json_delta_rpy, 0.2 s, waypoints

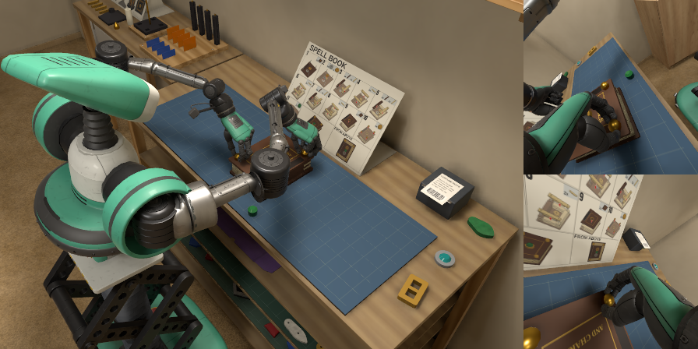R 632 -71 89, -1 -1 -100, 67 -74 0, 19, tips 16 30 124, 24 63 125, 6 65 125, -10 42 56, -22 42 51. L 454 50 91, 2 1 -100, -12 99 1, 20, tips 16 -30 124, 24 -64 125, 6 -64 125, -10 -43 56, -22 -42 51. Base. Camera -193 -859 1081, 46 56 -70, 77 -63 0

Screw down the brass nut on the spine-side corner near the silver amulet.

{"right": {"position": {"x": -1.0, "y": -0.7, "z": 0.4}, "rotation": {"roll": -0.6, "pitch": 0.1, "yaw": -7.7}, "grip": 0.21, "thumb": {"thumb_x": -0.1, "thumb_y": -1.0, "thumb_z": 0.1}, "index": {"index_x": -0.1, "index_y": 1.5, "index_z": 0.0}, "middle": {"middle_x": 0.0, "middle_y": 1.1, "middle_z": 0.1}, "ring": {"ring_x": -0.1, "ring_y": 0.6, "ring_z": 0.0}, "little": {"little_x": 0.4, "little_y": 0.0, "little_z": -0.1}}, "left": {"position": {"x": -0.1, "y": -0.6, "z": 0.9}, "rotation": {"roll": 0.0, "pitch": -0.1, "yaw": -7.7}, "grip": 0.22, "thumb": {"thumb_x": 0.1, "thumb_y": 0.9, "thumb_z": 0.0}, "index": {"index_x": 0.1, "index_y": -1.1, "index_z": 0.0}, "middle": {"middle_x": 0.0, "middle_y": -1.6, "middle_z": 0.1}, "ring": {"ring_x": -0.1, "ring_y": -0.2, "ring_z": -0.1}, "little": {"little_x": 0.5, "little_y": 0.4, "little_z": 0.2}}, "base": {"forward": 0.1, "left": -0.1, "turn_left": 0.0}}
